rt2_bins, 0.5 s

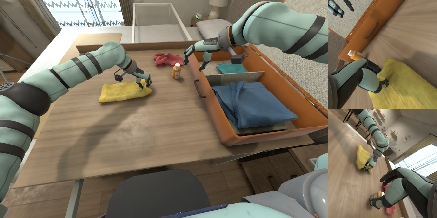R 524 -190 174, 17 10 -98, 57 80 18, 48, tips 13 9 105, 18 70 105, 3 69 106. L 590 18 14, 3 7 -100, -5 100 7, 3, tips 13 -34 102, 17 -49 104, 3 -50 104. Base. Head -9 46. Camera 169 -13 431, 54 -10 -83, -15 -99 3

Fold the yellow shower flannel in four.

0 128 128 128 128 128 128 104 128 128 128 128 128 128 128 128 128 128 130 127 128 128 128 255 128 125 127 128 131 128 129 131 128 128 128 128 128 128
